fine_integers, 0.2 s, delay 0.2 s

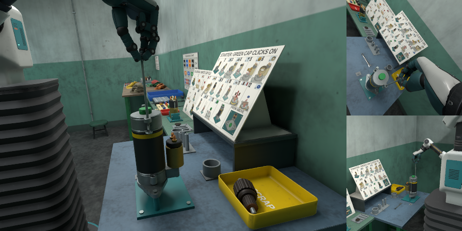R 488 -503 376, 7 1 -100, 86 50 6, 0, tips 14 40 124, 24 55 125, 6 54 124, -10 43 56, -22 42 51. Base. Camera 461 -973 361, 18 95 -25, 98 -20 -7
48825,-50271,37569,15472,26746,662,0,1438,3979,12363,2354,5543,12472,565,5400,12432,-999,4343,5577,-2187,4197,5109,0,0,0

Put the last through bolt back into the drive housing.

48780,-50304,36716,15469,26742,654,0,1525,4865,12066,2236,4982,12276,561,5113,12326,-1037,4301,5569,-2131,4123,5141,1,1,2
